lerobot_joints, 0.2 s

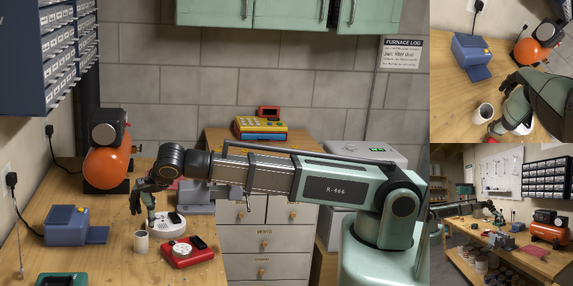R joints -15 95 90 71 -31 -74 57, 685 88 105, 0 0 -100, 78 -62 1, 70, tips 15 4 125, 24 89 126, 6 89 125, -10 41 66. Torso joints 625. Camera 228 1160 738, 23 -92 -33, -97 -26 5
{"j1.pos": -15.1, "j2.pos": 95.4, "j3.pos": 90.0, "j4.pos": 70.5, "j5.pos": -30.6, "j6.pos": -73.6, "j7.pos": 56.6, "grip.pos": 72, "thumb_x.pos": 15.2, "thumb_y.pos": 4.4, "thumb_z.pos": 124.8, "index_x.pos": 23.5, "index_y.pos": 89.0, "index_z.pos": 125.6, "middle_x.pos": 6.0, "middle_y.pos": 88.9, "middle_z.pos": 125.3, "ring_x.pos": -10.1, "ring_y.pos": 40.6, "ring_z.pos": 66.3, "t1.pos": 625.2}

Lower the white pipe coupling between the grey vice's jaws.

{"j1.pos": -15.8, "j2.pos": 94.4, "j3.pos": 93.8, "j4.pos": 74.3, "j5.pos": -31.0, "j6.pos": -74.1, "j7.pos": 59.1, "grip.pos": 72, "thumb_x.pos": 15.3, "thumb_y.pos": 4.2, "thumb_z.pos": 124.8, "index_x.pos": 23.5, "index_y.pos": 89.2, "index_z.pos": 125.6, "middle_x.pos": 6.0, "middle_y.pos": 88.8, "middle_z.pos": 125.8, "ring_x.pos": -10.1, "ring_y.pos": 40.6, "ring_z.pos": 66.4, "t1.pos": 625.2}
